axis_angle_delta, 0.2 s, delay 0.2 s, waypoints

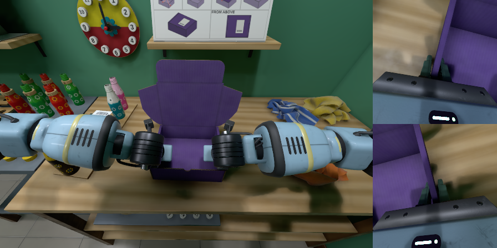R 521 -121 807, 52 -13 -84, -10 -99 9, 17. L 527 109 804, 52 9 -85, 1 -100 -10, 17. Base. Head 0 43. Camera 213 0 1252, 73 0 -68, 0 -100 0

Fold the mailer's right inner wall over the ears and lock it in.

right position: 0.3 -0.1 -1.6; rotation: -0.47 -0.83 -0.30 1.3; gripper: 1.5
left position: 0.3 0.0 -1.4; rotation: 0.24 -0.97 0.09 1.8; gripper: 1.4
base: 0.0 0.1 0.0
head: -0.2 -0.1
